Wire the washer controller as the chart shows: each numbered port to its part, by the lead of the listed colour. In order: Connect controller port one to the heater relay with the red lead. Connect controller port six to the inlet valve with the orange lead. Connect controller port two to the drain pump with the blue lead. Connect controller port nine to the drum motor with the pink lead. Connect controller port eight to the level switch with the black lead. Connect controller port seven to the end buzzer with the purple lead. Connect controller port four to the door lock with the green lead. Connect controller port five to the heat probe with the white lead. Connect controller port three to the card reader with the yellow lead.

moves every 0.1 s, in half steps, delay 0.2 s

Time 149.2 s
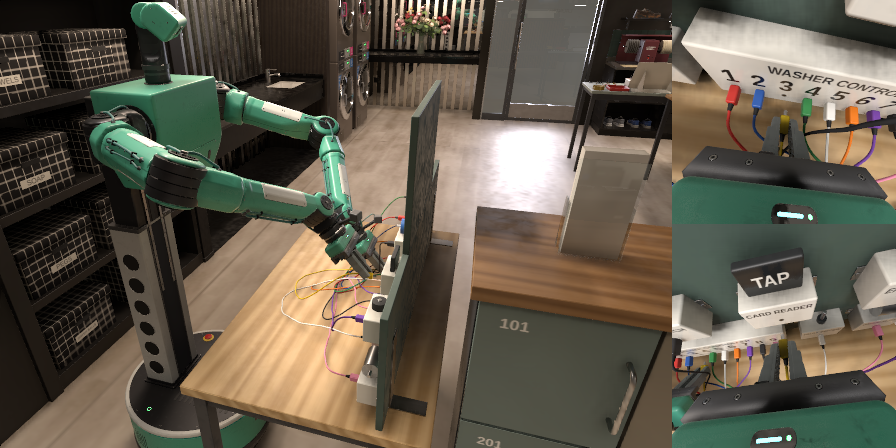C526 R520660497561577480469500405013e419577456 L536696554561577481469500405013e487606645

R499498502
hold
L498498504
L499498506
hold
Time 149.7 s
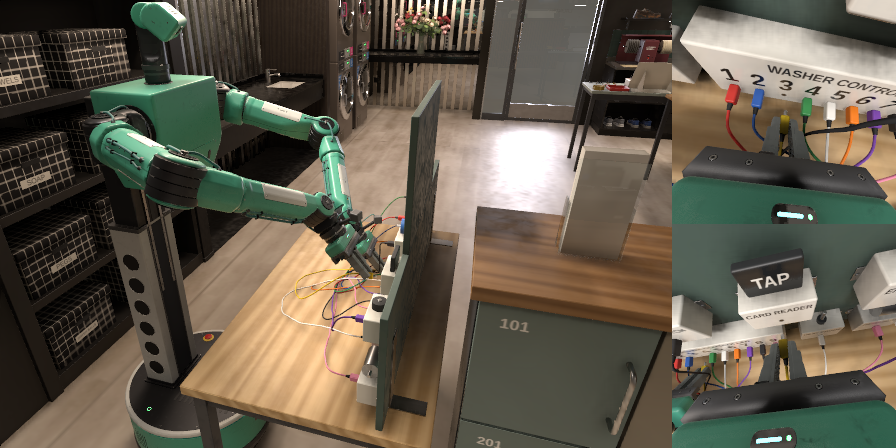C526 R520660497561577480469500405013e419578456 L535696554561577481470500405013e487606645

hold
hold
R510494494499498497500 L513492500498502495500
R522492489 L528486499498502492500
R524492490 L529488497497502494500
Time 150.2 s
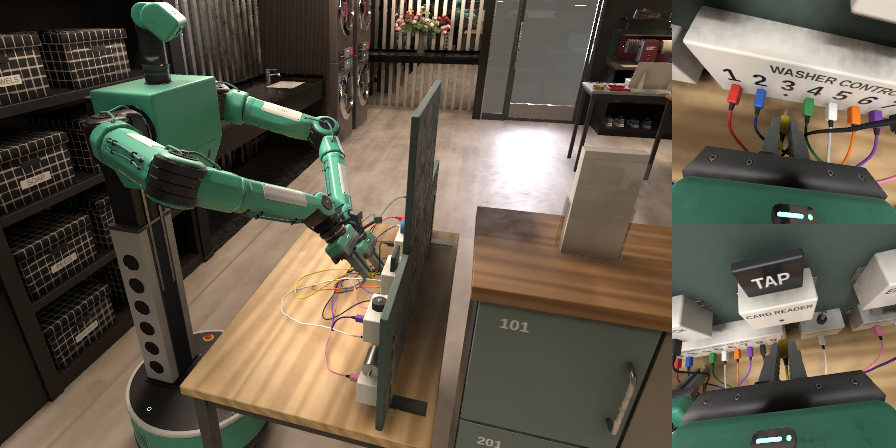C526 R520660497561576480469500405013e419578456 L536696555561577480469500405013e487606645

R520494493 L521492495
R517496493499500497500 L518496496
R518498496 L519498494
R522498494 L523498492
R525496491 L525498491e498498478
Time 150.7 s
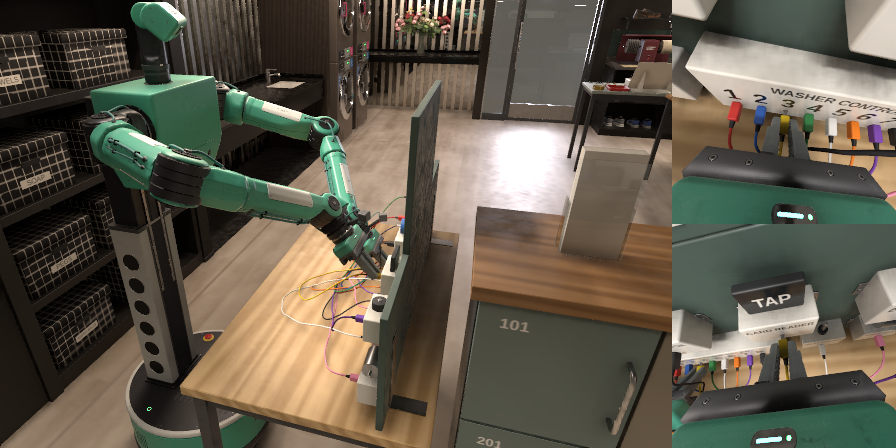C526 R525659495562576481470500405013e421578458 L542694554563574479468500405013e487607645

R524498493 L523498492
R516498495
R508498498 L509498496
R500498500 L501498498
R497498501 L497498501
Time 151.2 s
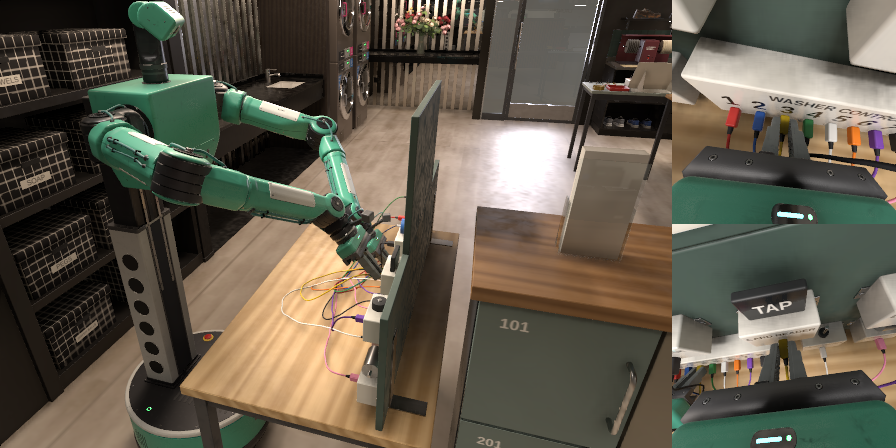C526 R527659494562576481470500405013e422578459 L543694554563575479469500405013e487606642

R495498502 L496498500
L497498501
R496498503500500500500 L497498501
hold
hold
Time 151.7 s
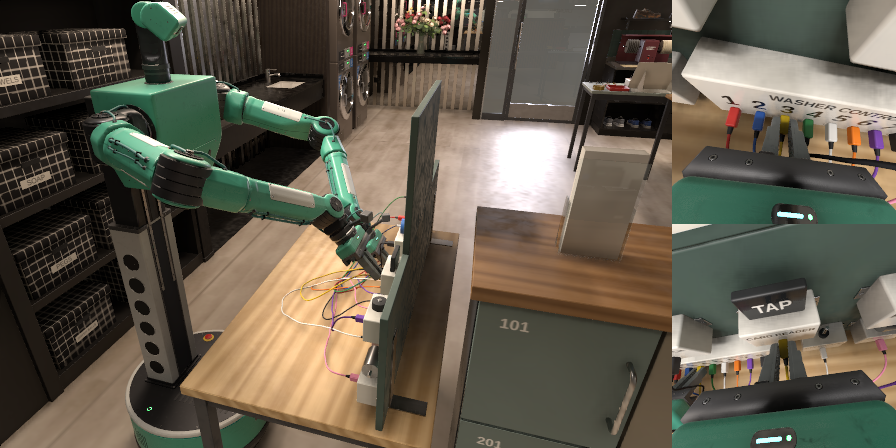C526 R527659494563575481470501405013e421578458 L543694554564574479468500405013e487606644

R496498503500500500515 L497498501500500500515
hold
hold
R497496501
hold
hold
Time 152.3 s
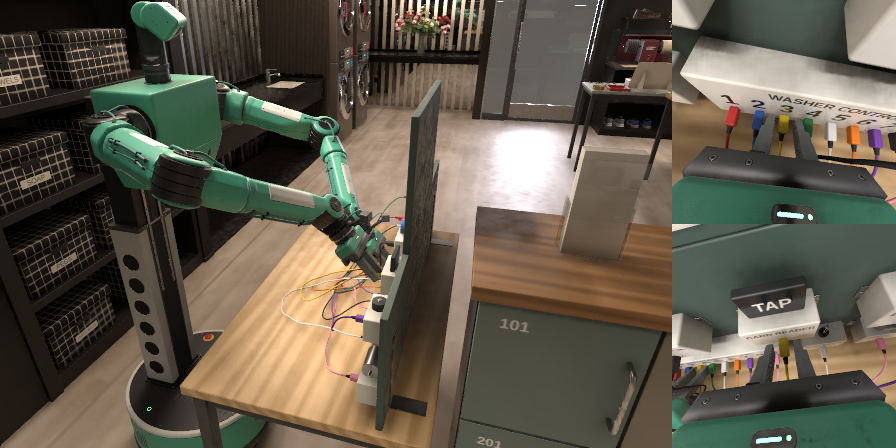C526 R526659494563575481470501405028e421578458 L543694554564574479468500405028e487606644

R496496503 L496496503
R480488507 L480480507
R462478511 L463460514
R443468517e477476480 L446442520e510466535
R428464520 L436434526e511458538
R418468517 L432432533e509458546
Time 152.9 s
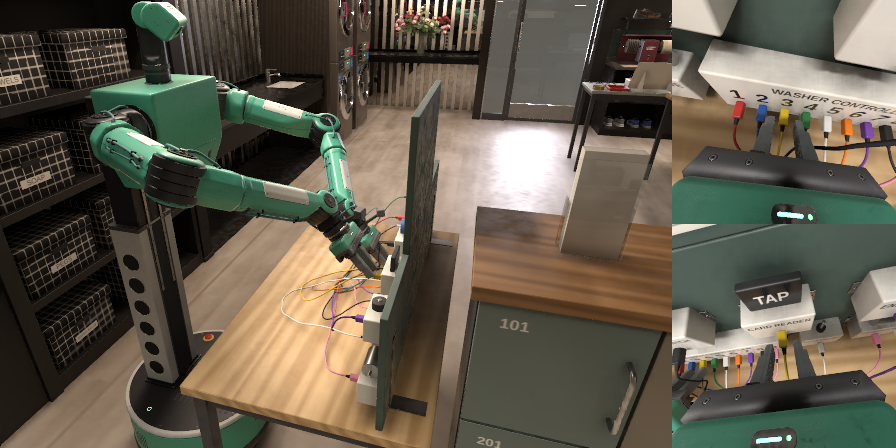C526 R519655496563575481470501405028e417575455 L536687556564574479468500405028e489602649

R414478512 L431434540e505464549
R413482509 L432434541e503466549
R414484508 L433434543e501466548
R418484508 L436436542e499466543
R423484508 L439438540e499466540
